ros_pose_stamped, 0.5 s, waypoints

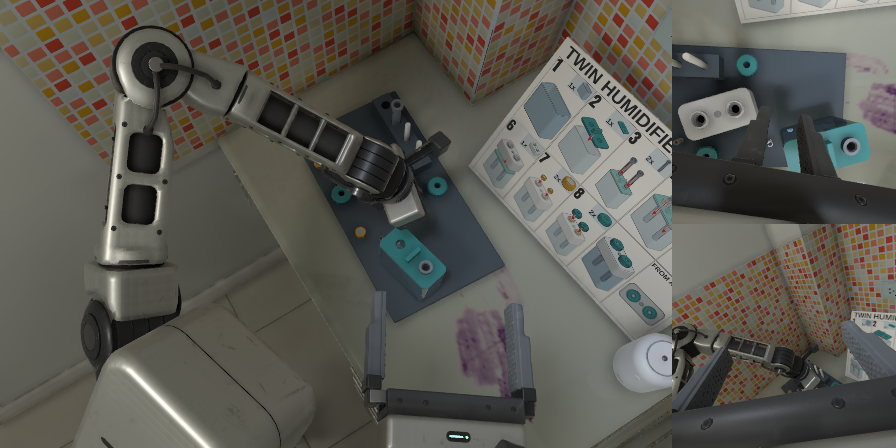R 363 80 544, 40 91 -10, 89 -41 -17, 110. L 467 317 156, 38 -3 -92, -8 -100 -1, 27. Base. Camera 258 -7 1108, 8 34 -94, 93 -36 -5
right_pose: {position: {x: 0.3631, y: 0.0797, z: 0.5444}, orientation: {x: -0.655, y: -0.351, z: -0.527, w: 0.412}}
right_gripper: {position: 0.1100}
left_pose: {position: {x: 0.4667, y: 0.3172, z: 0.1563}, orientation: {x: 0.980, y: -0.042, z: 0.195, w: 0.005}}
left_gripper: {position: 0.0273}
base: {forward: 0.0000, left: 0.0000, turn_left: 0.000}

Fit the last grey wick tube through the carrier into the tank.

right_pose: {position: {x: 0.3632, y: 0.0800, z: 0.5444}, orientation: {x: -0.655, y: -0.351, z: -0.527, w: 0.412}}
left_pose: {position: {x: 0.5023, y: 0.4774, z: 0.1451}, orientation: {x: 0.951, y: 0.241, z: 0.189, w: -0.048}}
